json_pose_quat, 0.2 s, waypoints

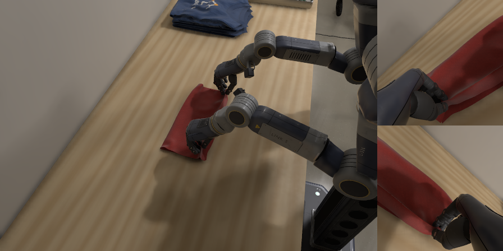R 425 -133 33, -1 0 -100, 100 2 -1, 0, tips 15 35 124, 21 49 125, 4 50 124, -13 47 122, -28 49 109. L 436 125 34, -1 0 -100, -100 4 1, 0, tips 15 -37 125, 22 -51 126, 3 -51 126, -13 -47 122, -27 -49 110. Base. Camera 280 662 778, 22 -61 -76, -95 -31 -3
{"right": {"position": [0.425, -0.133, 0.033], "rotation": [0.003, -0.699, -0.715, 0.004], "gripper": 0.000, "thumb": [0.015, 0.035, 0.124], "index": [0.021, 0.049, 0.125], "middle": [0.004, 0.050, 0.124], "ring": [-0.013, 0.047, 0.122], "little": [-0.028, 0.049, 0.109]}, "left": {"position": [0.436, 0.125, 0.034], "rotation": [0.003, 0.692, -0.722, -0.002], "gripper": 0.000, "thumb": [0.015, -0.037, 0.125], "index": [0.022, -0.051, 0.126], "middle": [0.003, -0.051, 0.126], "ring": [-0.013, -0.047, 0.122], "little": [-0.027, -0.049, 0.110]}, "base": [0.000, 0.000, 0.000]}

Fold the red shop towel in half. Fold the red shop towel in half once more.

{"right": {"position": [0.424, -0.133, 0.033], "thumb": [0.015, 0.046, 0.121], "index": [0.020, 0.043, 0.123], "middle": [0.004, 0.050, 0.123], "ring": [-0.013, 0.048, 0.122], "little": [-0.028, 0.050, 0.110]}, "left": {"thumb": [0.017, -0.052, 0.120], "index": [0.021, -0.044, 0.123], "middle": [0.004, -0.047, 0.124]}}
